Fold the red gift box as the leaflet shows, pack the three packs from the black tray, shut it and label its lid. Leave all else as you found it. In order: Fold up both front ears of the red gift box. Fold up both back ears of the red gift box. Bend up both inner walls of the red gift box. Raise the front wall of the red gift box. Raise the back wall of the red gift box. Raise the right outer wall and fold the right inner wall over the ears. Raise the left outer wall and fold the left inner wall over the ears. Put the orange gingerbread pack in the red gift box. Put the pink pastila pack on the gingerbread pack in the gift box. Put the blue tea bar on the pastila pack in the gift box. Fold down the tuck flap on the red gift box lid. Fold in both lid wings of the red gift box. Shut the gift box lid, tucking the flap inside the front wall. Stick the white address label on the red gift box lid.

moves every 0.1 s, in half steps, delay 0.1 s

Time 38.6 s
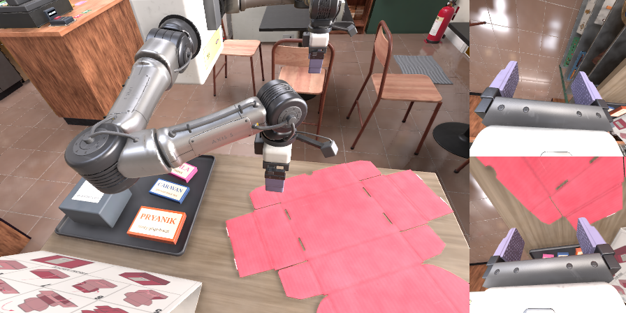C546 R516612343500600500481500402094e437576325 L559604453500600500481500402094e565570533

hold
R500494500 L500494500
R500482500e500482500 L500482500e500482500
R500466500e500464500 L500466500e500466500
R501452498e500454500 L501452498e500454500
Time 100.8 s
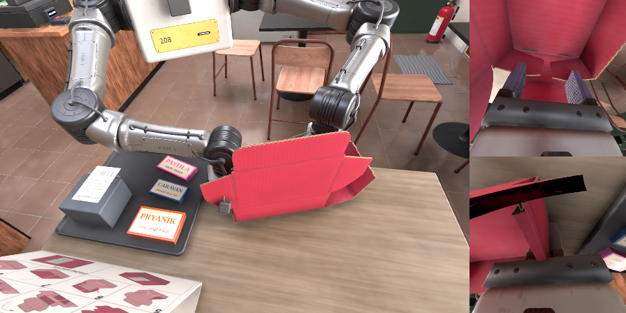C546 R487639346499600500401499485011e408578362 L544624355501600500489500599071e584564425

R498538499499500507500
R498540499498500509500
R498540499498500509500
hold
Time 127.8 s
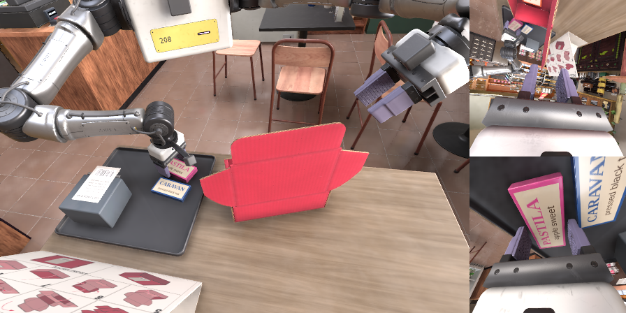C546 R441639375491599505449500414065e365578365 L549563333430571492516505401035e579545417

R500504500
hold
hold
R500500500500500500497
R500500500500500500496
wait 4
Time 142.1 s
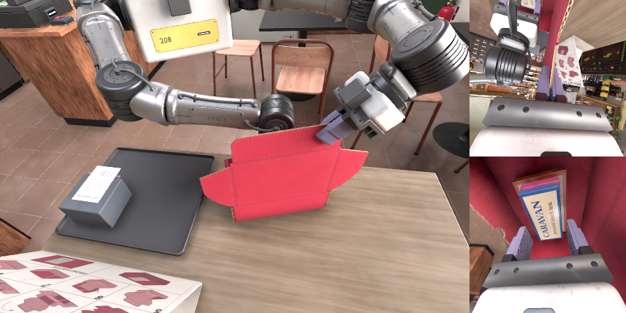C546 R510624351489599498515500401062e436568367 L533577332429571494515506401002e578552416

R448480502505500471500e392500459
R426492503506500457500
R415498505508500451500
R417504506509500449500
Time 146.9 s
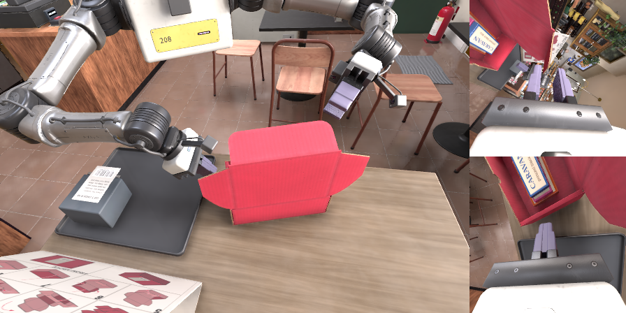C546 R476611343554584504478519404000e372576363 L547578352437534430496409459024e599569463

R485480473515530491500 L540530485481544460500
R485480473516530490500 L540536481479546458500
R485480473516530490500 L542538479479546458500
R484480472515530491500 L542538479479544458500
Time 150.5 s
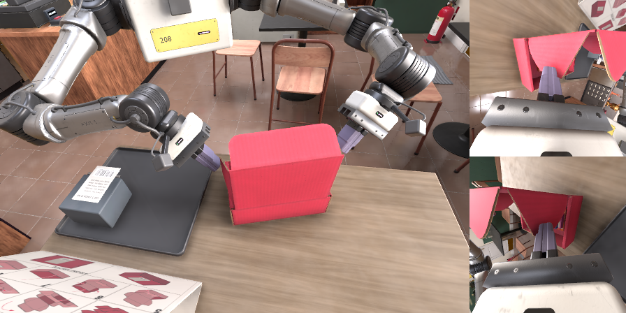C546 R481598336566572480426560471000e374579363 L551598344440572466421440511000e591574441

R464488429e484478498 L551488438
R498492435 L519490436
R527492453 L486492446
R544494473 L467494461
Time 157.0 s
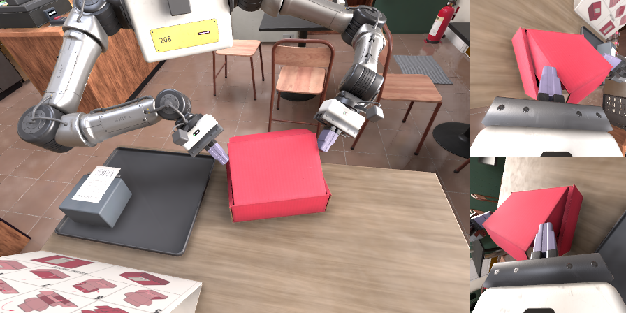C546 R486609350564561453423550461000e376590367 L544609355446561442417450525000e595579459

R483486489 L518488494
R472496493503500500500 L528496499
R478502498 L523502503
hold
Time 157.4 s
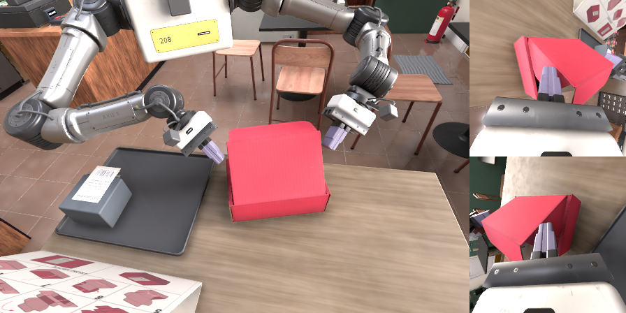C546 R483605347564563456423552462000e372585366 L547605353444563445418448523000e595578457

hold
hold
R491510508504478508540 L516490518510520490540e503482492
R481520518509456515540 L531480535522540479540e505468484
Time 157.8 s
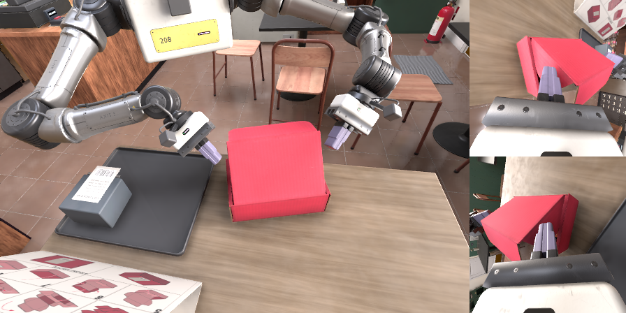C546 R482605347564563456423552463000e371585366 L548605353444563445418448523000e595578457

R475522519509446517540 L533470539525548474540e502464471
R477522520511444519540 L521470534525552471540
R480522520512444520540 L501462524517556468540
R484524518508444519500 L481456511510558462540
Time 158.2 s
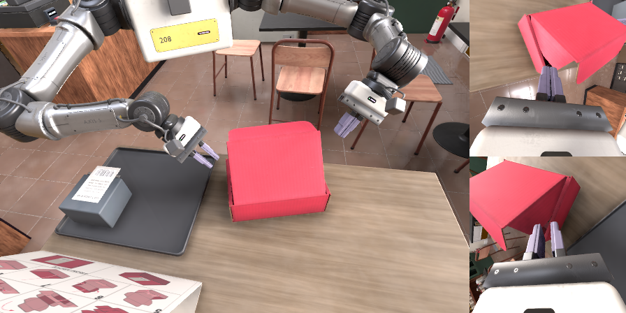C546 R478610351567573484435547440019e366575365 L554600361444579475420456541005e596571452

R494522511493446515500 L462456500505560458540
R505522507477450513500 L448462498504562460540
R513520503471452511500 L435476495502560466540
R514520501470452509500 L428492492498558470538
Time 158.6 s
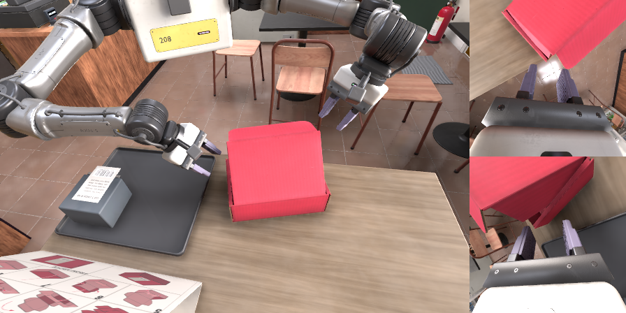C546 R477615354558581506460534415050e370571362 L545591362466594502438477575047e589565433

R516522500467452510500 L419506490497558472500e457488428
R515520497467452510500 L416512490497558475500e453490430
R517520498470452509500 L416514490497558475500e450478431
R516518500471454508500 L419514490496552476500e451468436
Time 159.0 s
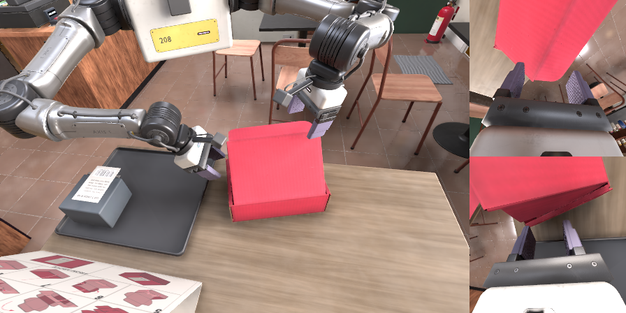C546 R480619353551586506488514402050e376570360 L530592360486599509467487594079e582564422

R510512500481472505500 L425514492497532485500
R504504501493490502500 L428514494499512494500
L432514495
L438510495
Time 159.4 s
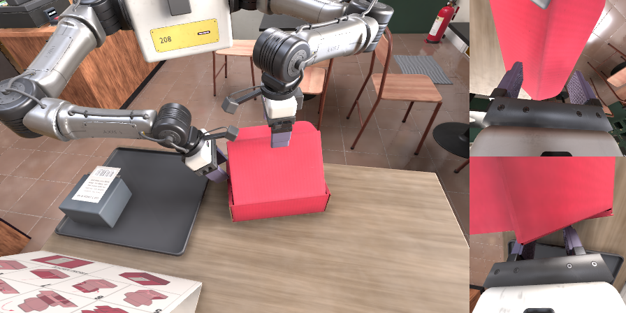C546 R482621353547588504509500400050e380569359 L514595358500600509491491599080e572560411

L462506496
L486502499
R500500500
hold
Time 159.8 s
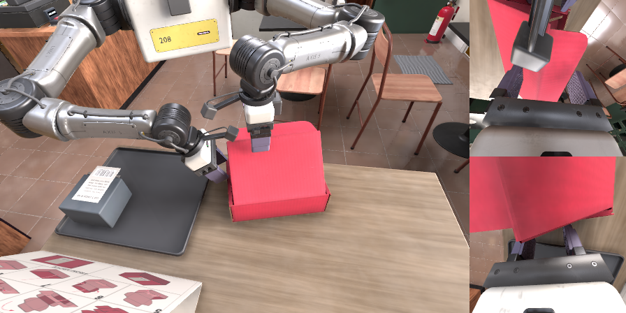C546 R482621353547588504509500400050e380569359 L506596357500600509490491599080e567562406

hold
hold
R500508500 L501504498
R502516501 L502508497500502500500
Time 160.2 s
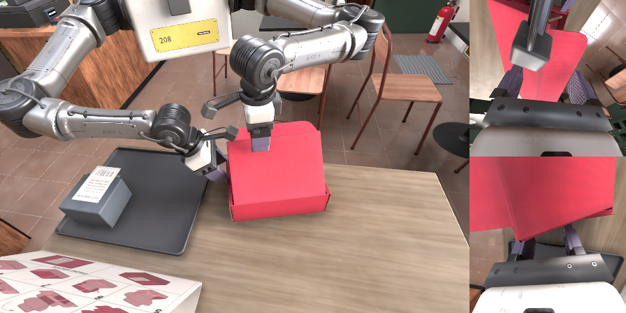C546 R482621353547588505509500400050e380569359 L506596357499600509490491599080e567562406

R502522501 L502510497
R502522501 L501514498
R500522503 L499536507494500501500
R499524502 L499558517490500500500
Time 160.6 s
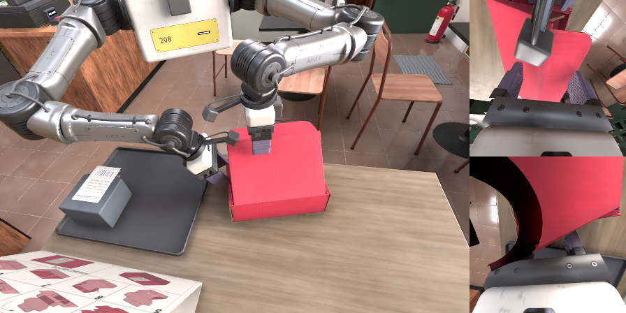C546 R482625353547588504509500400050e380571360 L506598357499600509491491599080e567563407

R499526502 L500556513486500499500
L502542497484500498500
L502530481493500499500
L503526474507500501500
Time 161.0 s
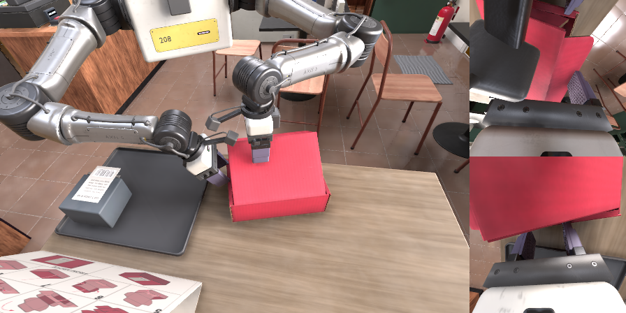C546 R482625353549587505509500400050e380572360 L506608358500600499491501600080e569568410

L504518472514500501500
L503514477514500501500
L500518490503500500500
L500526503488500499500
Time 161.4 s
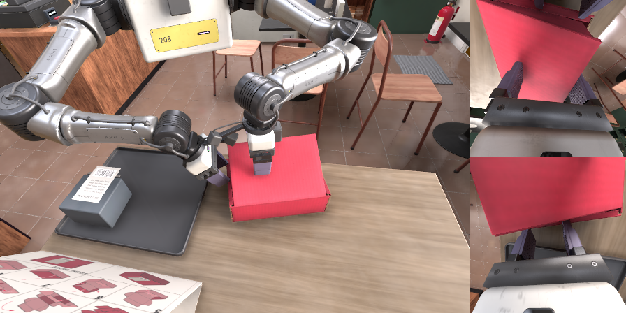C546 R482625353549587505509500400049e380572360 L506612353499600506491493599080e566570407

L499532514477500497500e521512522
L500532520474500497500e526512525
L499528524
L498522529502500501500
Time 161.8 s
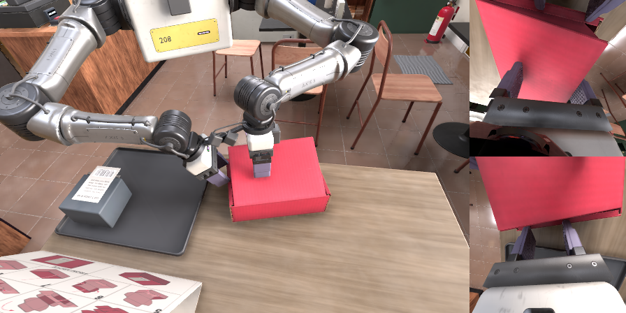C546 R482625353549587505509500400049e380572360 L506617355501600491491509599081e569572411

L498520539516500502500
L496520548524502501500
L496518538520500500500
L497516523513500500500
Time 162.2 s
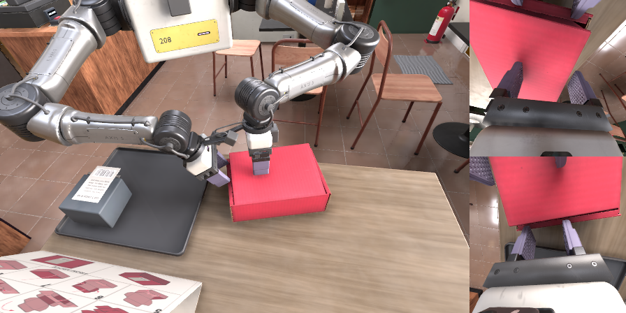C546 R483625353549587505510500400049e380572360 L506620360500600496491504600081e570574412

L498514516509500502500
R498522503e510494497 L499512512509500502500
R498504503e508488496
R498482503 L500500510
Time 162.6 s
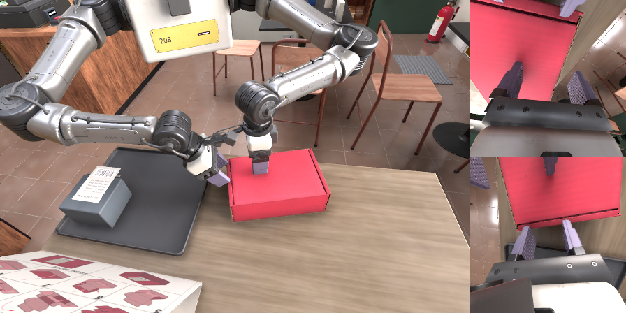C546 R483625353549587505510500400049e380571360 L506623362499600502491498600081e570575413

R499462502499502504500 L498470509
R500452500 L499442504
R500466497 L500450497
hold
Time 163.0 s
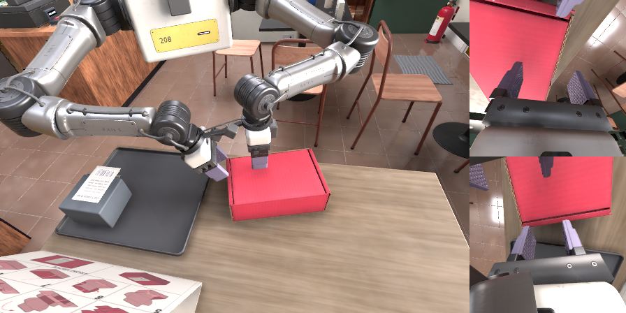C546 R482619354547588504509500400050e380567359 L505617364499600503491497600080e570572412

R500500503 L499500502
hold
hold
R501492498e500488500 L501492498e500488500
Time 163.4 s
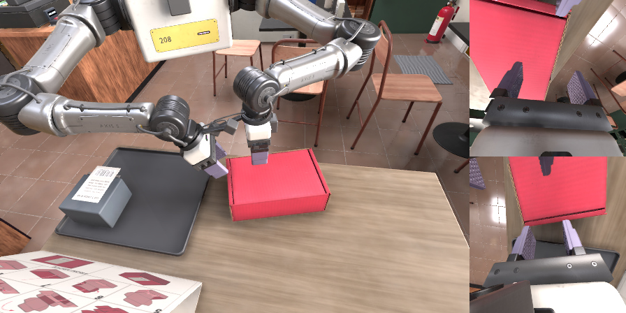C546 R482617354546588504509500400050e380566359 L505615364499600504491496600080e570571412

R500476500e500472500 L500476500e500472500
R500458500e500458500 L500460500e500456500
R500450500e498452499 L501450498e500452500
R500444500e498450499 L500444500e501450498
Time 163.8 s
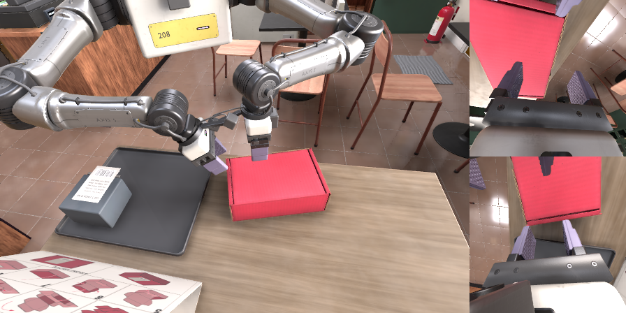C546 R482612354546588504509500400050e380561359 L505610364499600504491496600080e571566412

R498450499e498454499 L500450500e501454498
R498462499e500462500 L500460500e500462500
R500466500e500464500 L500464500e500464500
R502468501e500466500 L499468502e500466500
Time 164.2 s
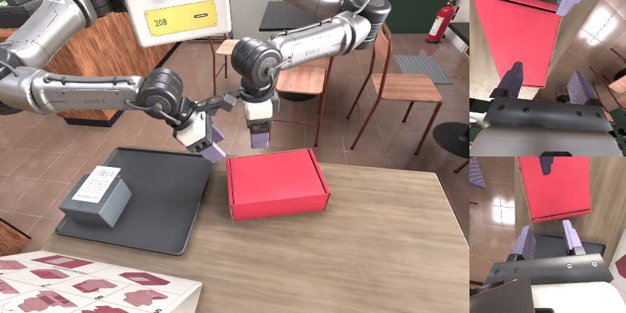C546 R482601353546588504509500400050e380551358 L506599364499600504491496600080e571556411

R500480500e502472501 L500480500e499472502
L500494500
hold
hold
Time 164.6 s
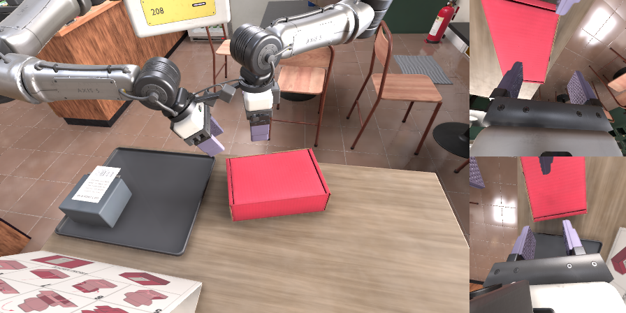C546 R482597353546588504509500400050e380546359 L506594364499600504491496600080e571551412

hold
R493498499497502500485 L505500497500500500460
R452506506484508508500 L528510487498500503460
R410516511468516518500 L553520475498500506460
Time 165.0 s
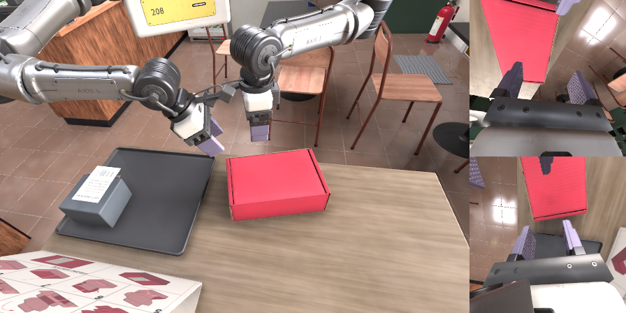C546 R481597354546589502508498400050e377545359 L506595363499600504491496600080e572551413

R388522514461522523500 L566526471497500508500
R383520513461522523500 L570526469497500508460
R385520511461522523500 L570524469495500506461
R383520513461522523500 L567524469494500508500
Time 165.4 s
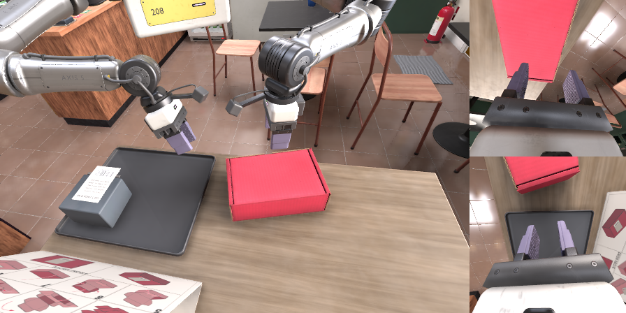C546 R460601356532591475497475403035e366543362 L519599358494600502491498600058e576552417

R385520514459522524500e450506522 L567524469495500509500
R385522514459522524500 L567524469497500508500
R385522511460522525500 L567524469497500508500
R383522513461522523500 L567524469495500506500
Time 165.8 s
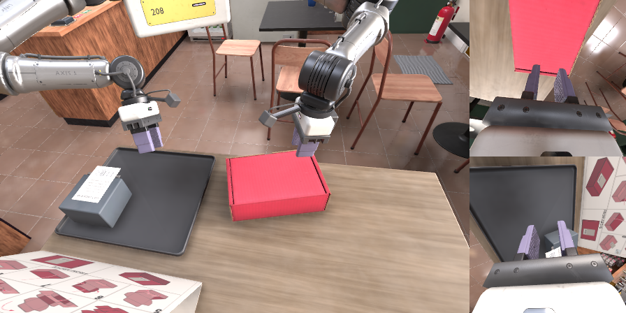C546 R436605359512583446489447416035e354545367 L533605351488599499491500600028e579554422

R386524512460522525500 L569526467495500506500
R390528510461520523500e464526530 L563524471497500508500
R401538509475514516500 L540514481
R420544508
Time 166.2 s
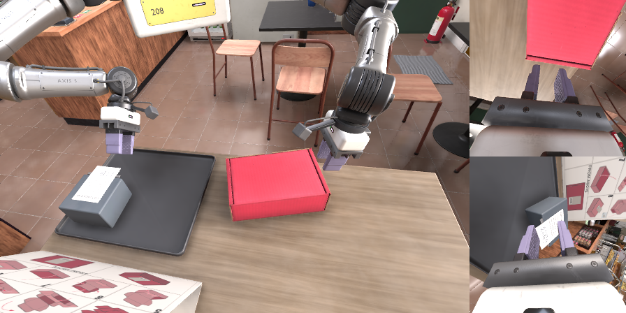C546 R410611362488563423488422438035e342552376 L548610344482598496491502600028e579556423

R449532506 L498500499
hold
hold
hold
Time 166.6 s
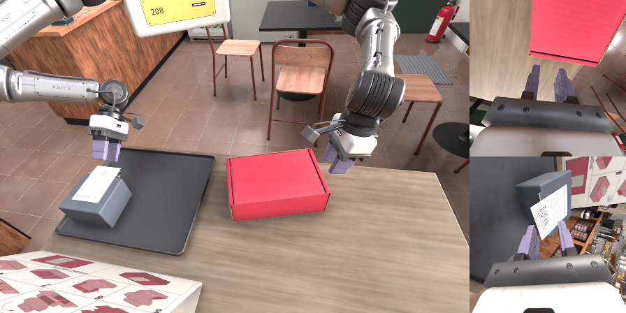C546 R401616363486561422488421440035e337552380 L549611343482598496492502600028e579556423

R500520497
R499536494
R499532492
R499514489
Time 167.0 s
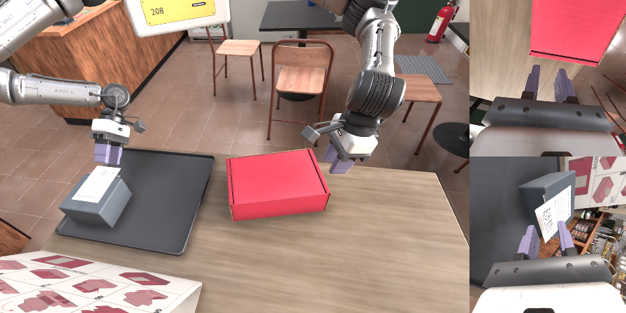C546 R401620362486561422488421440035e338554380 L549610343482598496491503600028e579556423

R495504481
R496500476e498486496
R498494480
R500488490
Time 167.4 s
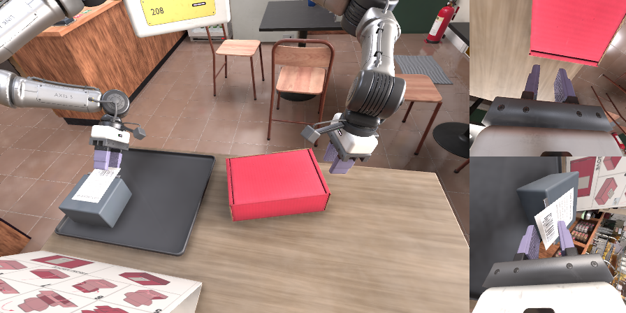C546 R401621358486561422488421440035e338553379 L549610343482598496491503600028e579556423

R498486499
R498488499
R498492499
hold
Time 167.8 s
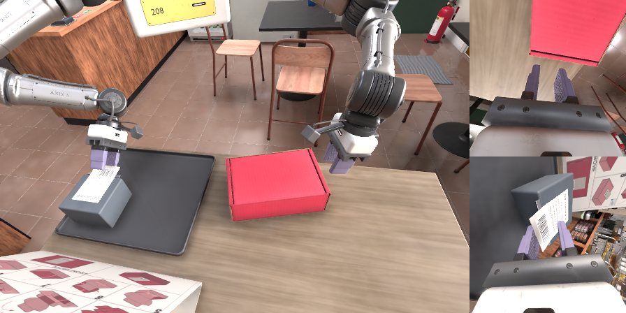C546 R401619357486562422488421440035e337551379 L549610343482598496491503600028e579556423

hold
hold
R502500501500500500465
L499502502500498500500
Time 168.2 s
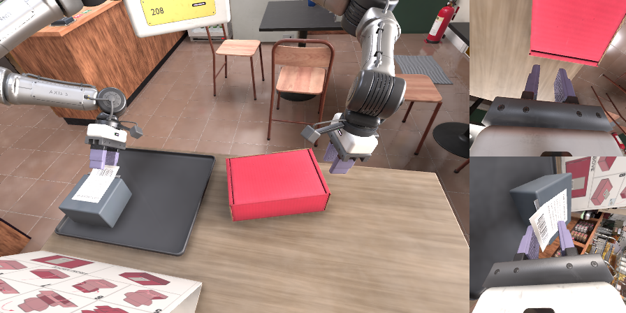C546 R401619357486561422488421440035e337551380 L549610343482598496491503600028e579556423

hold
hold
hold
R500496497
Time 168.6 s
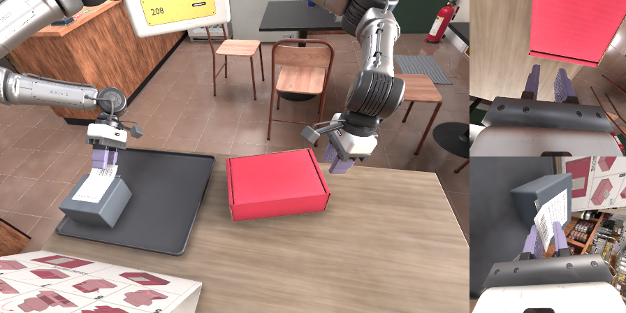C546 R401619357486561422488421440017e337551379 L549611344482598496491503600028e579556424

R498478493
R499454489
R505428484
R520418488e501458488
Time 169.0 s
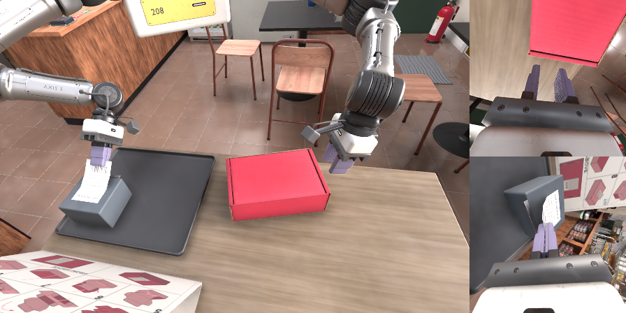C546 R401610355485562422488421440000e334547380 L549611344482598496491503600028e580556424

R551432494500496500500
R581454495500494500500
R602476496498492499500
R612488499497492500500e609516438
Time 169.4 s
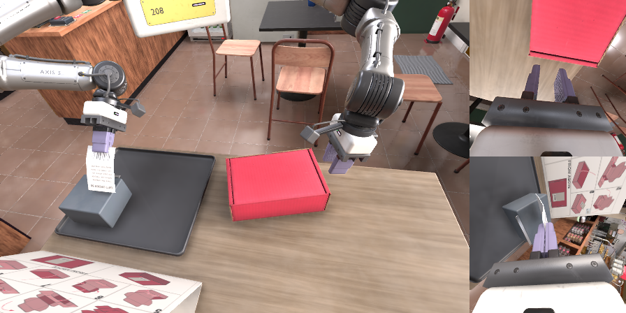C546 R416599354489561422491421439000e346544371 L549611344482598496491503600028e579556424

R617494500497492500500e618516443
R618494499497492500500e618514453
R614496500497492500500e613518466
R616498502494490501500e614518475
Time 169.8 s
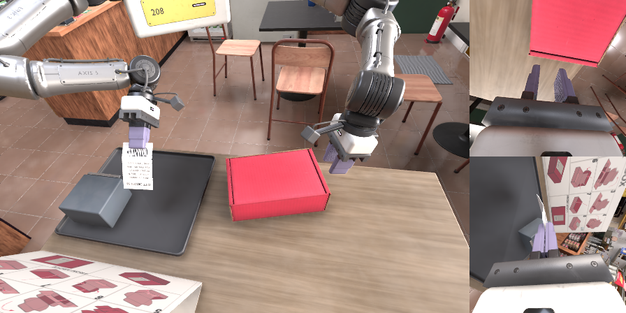C546 R437598354492560420494420440000e365547363 L549611344482598496491502600028e580556424

R616500502494490501500e610516482
R617500500494492501500e608512488
R615502499493492499500e609510497
R614504500493492499500e604510503
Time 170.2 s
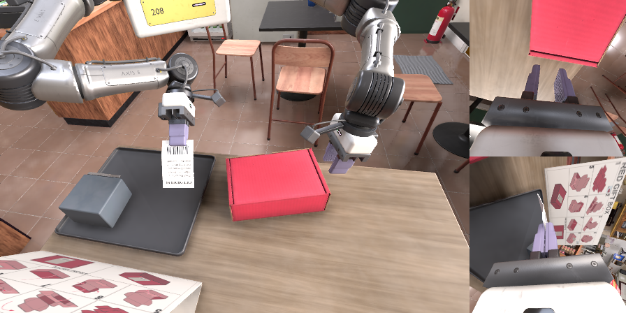C546 R462598354497557418498418443000e389550359 L549611344482598496491503600028e580556424

R614506500493490499500e599510509
R614508500493490499500e597510515
R614510500491490498500e600510522
R614512500491492498500e596510527
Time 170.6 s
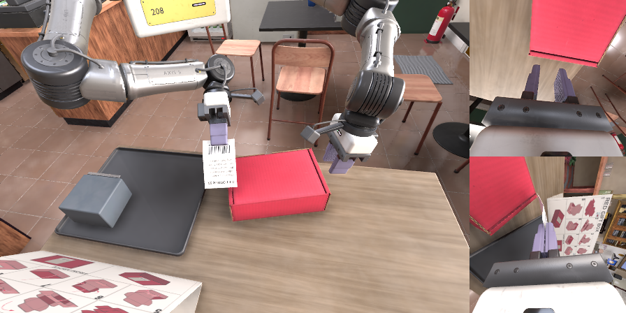C546 R486600354502552415501415448000e411553360 L549611344482598496491503600028e579556424

R614512500490490500500e594510533
R607512500490490500500e588510536
R568508500493494499500
hold
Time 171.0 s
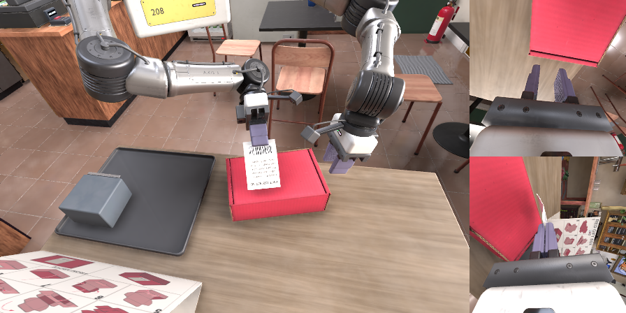C546 R510602354508546411504411455000e434555368 L549611344483598496491502600028e580556424

hold
hold
hold
hold
